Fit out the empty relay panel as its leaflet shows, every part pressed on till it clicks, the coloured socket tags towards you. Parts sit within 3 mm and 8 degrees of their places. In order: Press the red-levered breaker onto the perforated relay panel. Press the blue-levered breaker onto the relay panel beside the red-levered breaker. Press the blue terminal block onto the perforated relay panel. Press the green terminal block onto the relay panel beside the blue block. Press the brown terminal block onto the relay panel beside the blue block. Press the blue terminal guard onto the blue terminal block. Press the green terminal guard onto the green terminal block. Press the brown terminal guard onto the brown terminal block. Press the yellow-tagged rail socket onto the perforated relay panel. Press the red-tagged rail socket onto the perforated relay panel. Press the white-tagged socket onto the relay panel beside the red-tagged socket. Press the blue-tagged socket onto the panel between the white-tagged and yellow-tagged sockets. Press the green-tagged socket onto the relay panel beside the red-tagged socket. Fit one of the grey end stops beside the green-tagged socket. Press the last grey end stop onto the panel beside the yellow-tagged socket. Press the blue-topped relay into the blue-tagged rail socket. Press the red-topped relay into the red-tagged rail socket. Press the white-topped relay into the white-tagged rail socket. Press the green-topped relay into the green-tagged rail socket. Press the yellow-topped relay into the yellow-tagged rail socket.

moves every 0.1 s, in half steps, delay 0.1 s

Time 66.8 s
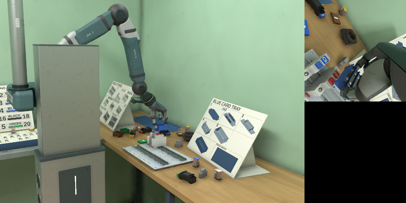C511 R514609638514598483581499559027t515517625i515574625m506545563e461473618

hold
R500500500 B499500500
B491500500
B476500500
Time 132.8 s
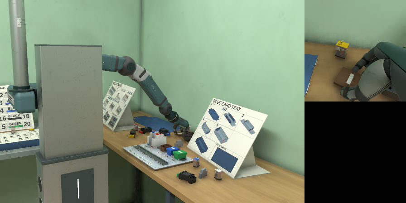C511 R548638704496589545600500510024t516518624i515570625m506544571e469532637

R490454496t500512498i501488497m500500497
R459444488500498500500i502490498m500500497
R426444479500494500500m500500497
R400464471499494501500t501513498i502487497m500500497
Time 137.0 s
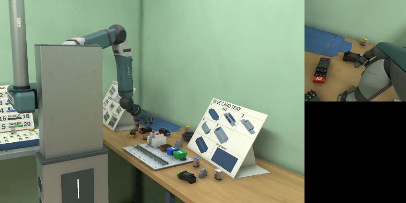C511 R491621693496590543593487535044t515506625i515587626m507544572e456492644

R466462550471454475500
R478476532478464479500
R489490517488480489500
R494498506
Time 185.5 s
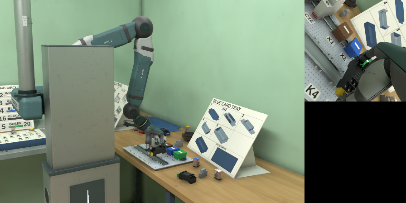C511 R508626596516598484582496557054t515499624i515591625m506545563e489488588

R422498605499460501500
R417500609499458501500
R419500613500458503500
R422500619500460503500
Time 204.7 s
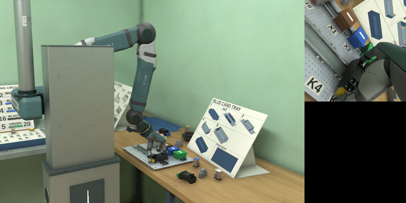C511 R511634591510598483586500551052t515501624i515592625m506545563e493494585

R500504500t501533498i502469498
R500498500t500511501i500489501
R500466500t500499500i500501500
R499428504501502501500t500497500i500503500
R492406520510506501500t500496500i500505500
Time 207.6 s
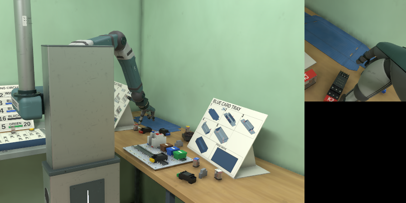C511 R496621712486595529578493562065t515492624i515601625m506543574e458502634

R495522511500498500500
R489542520
R492552517501498499500
R496550510
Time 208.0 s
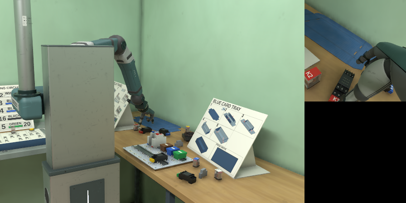C511 R494628715485595528577493563065t515492624i515601625m506543574e457507635

R497542503
R500530500500500500500
R500516500
hold
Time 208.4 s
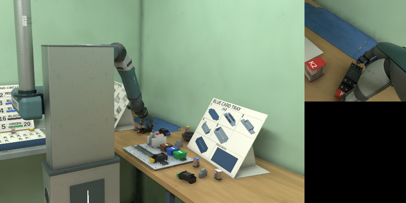C511 R494636716485595528577493563065t515492624i515601625m506543574e457516637

hold
R501500499
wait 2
Rt500505500i500495500
hold
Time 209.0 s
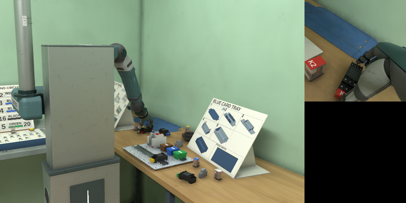C511 R494636716485595529577493563065t515492624i515601625m506543574e457517637

Rt500505500i500496500
Rt500504500i500496500
Rt500501500i500499500
Rt500503501i500497501m500500498
R499500501496494496500m500500497
R497498503488484489500t500504500i500496500m500500497
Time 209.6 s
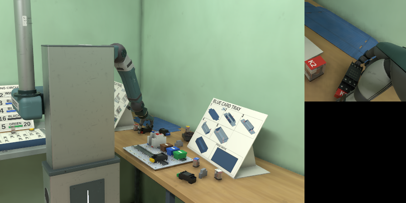C511 R494636716485595529577493563056t515498624i515595625m506543574e457517637

R497498503481472482500m500500497
R497500506478464476500
R496498504480460472500
R494498503481458471500
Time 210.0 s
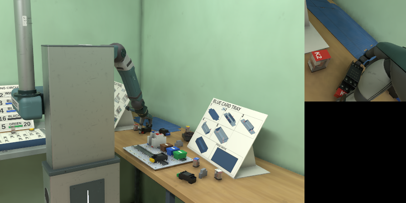C511 R494636716493599515563493578055t515499624i515594625m506544570e457516637

R496500504484462473500
R494502503490472479500
R497500500498494496500
R503500497509524517500
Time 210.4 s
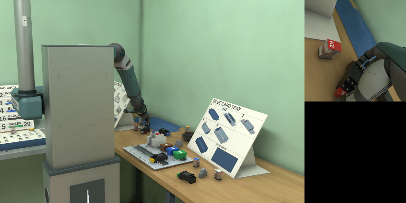C511 R494636716510599504538493592055t515499624i515594625m506544570e455517638

R506502497512532522500
R503502500506518514500
R500500500
hold
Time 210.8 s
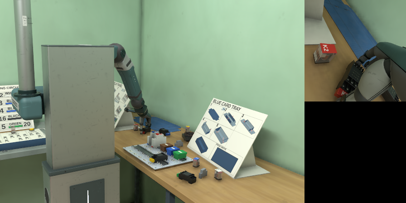C511 R494636716500600508552493585055t515499624i515594625m506544570e456517637

hold
R500498500t500509501i501492501
R499494499t500517501i501484501m500500498
R491480483t501523501i502477501m500500497
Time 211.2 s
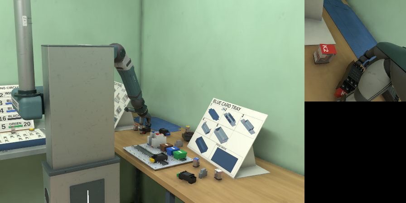C511 R494636716500600508552493585054t515499624i515593625m506544569e456517637

R482466464t501523500m500500497
R470450436t501525500i501476500m500500497
R460440409500502500500m500500497
R455434393
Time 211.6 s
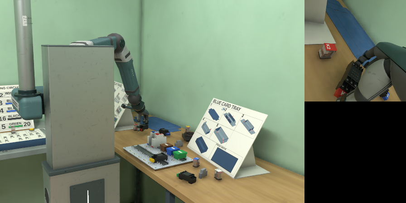C511 R489628705500600509553493585053t515500625i515592626m506544566e455505636

R457434386499504501500
R466434382499506501500m500501499
R479438380499508501500
R507448382499514501500
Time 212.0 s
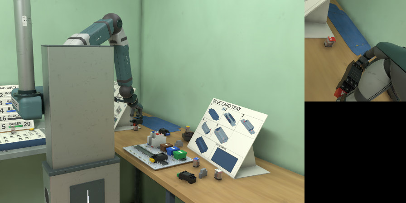C511 R481613681501600509556492583053t515500625i515592626m506544564e453482627

R539460385497522500500
R564480384497526500500
R572494381497530500500
R554502372497530500500
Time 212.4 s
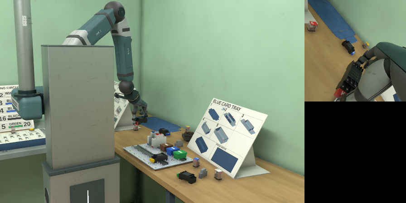C511 R489606656502600509569492572053t515500625i515592626m506545563e458470615

R530506365497528500500
R508528370499526499500
R499556385499522499500
R497576422497514500500
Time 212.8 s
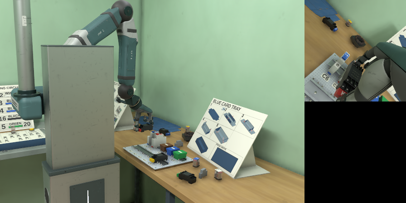C511 R493610629504600508582493557053t515500625i515592626m506545563e467470605

R499584458497508500500
R501572479
R501552490
R500528494
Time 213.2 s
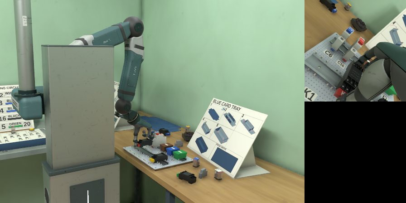C511 R493626621504600506584493553053t515500625i515592626m506545563e479487606

R500510497
hold
hold
R500504500501504501500t503529498i502472498
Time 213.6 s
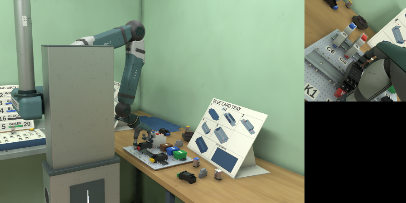C511 R493629621504600506585493553053t515500625i515592626m506545563e481491607

R501510499503506503500t503541495i503461494
R501512499t503543495i503459494
R500512500501502501500
R500510500t502543494
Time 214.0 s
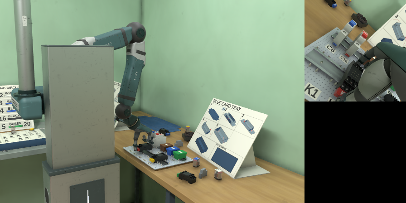C511 R493631620503600507586494551053t516500625i514591625m506545563e482493607

R501510501
R501514501
R501516501
R501518501
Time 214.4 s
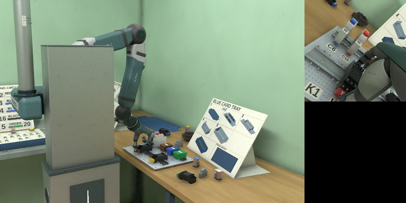C511 R493632620503600508586494550053t516500624i514591625m506545563e482495608

R501522501
R501520501500500500500
R503522500
hold
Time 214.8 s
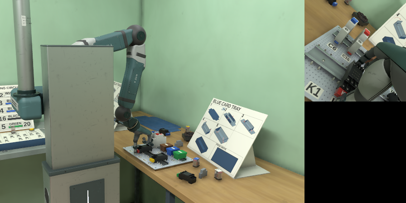C511 R493633620503600508586493550053t516500624i514591625m506545563e483496608

hold
R500520500
R500518500
R501508501
R500498500
R500498500
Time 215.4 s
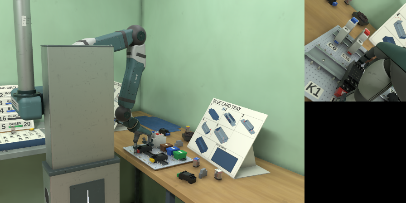C511 R493633620503600508586494550053t516500624i514591625m506545563e482496608

hold
hold
R500502500t501522500i502479500
R501498501t500499500i500499500
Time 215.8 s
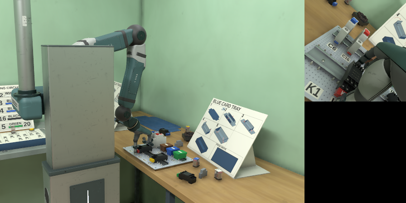C511 R493633620503600508586494550053t516500624i514591625m506545563e482496608

R500470500t500498500i500502500
R499438501499498499500t500496500i500504500
R493414507497490497500t500493500i500508500m500499503
R483408520493480496500t500494500i501508500m500500506
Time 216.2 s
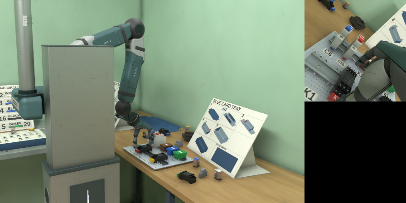C511 R493624621503600507585493551059t516496624i514595625m506545563e480489606

R463416550489466492500m500499507
R439434575487452490500m500500506
R420458589487446490500t499501500m500500505
R412482595490444490500
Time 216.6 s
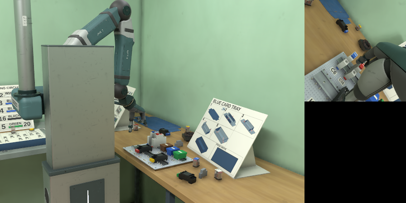C511 R484607632509600501567493574066t516491624i515600625m506544571e465470607

R415496604493446490500
R420500612493448490500m500500501
R426502618494452492500
R432502620496458493500
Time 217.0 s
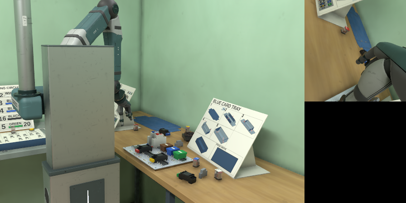C511 R468606654517599499532495595065t515492624i515600625m506544574e450467617

R436502622498462493500
R438500623498466493500
R438502623497468494500
R436502622498470493500
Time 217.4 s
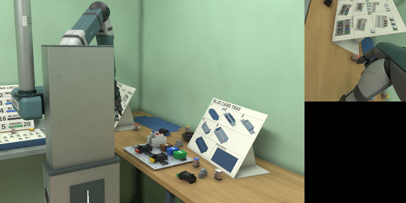C511 R456606680523597502505497600065t515492624i515600625m506544574e439469625

R436502619500472494500
R433502616500474494500
R427506613500474494500
R425510611500474494500
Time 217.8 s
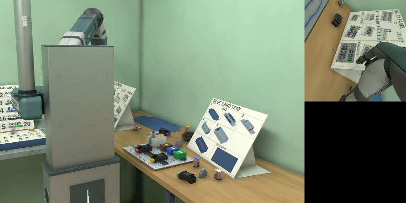C511 R443606705527596505484499599065t515492624i515600625m506544574e430476632

R420514606501474493500
R416522602501474493500
R414534592501474493500
R418546582501474490500
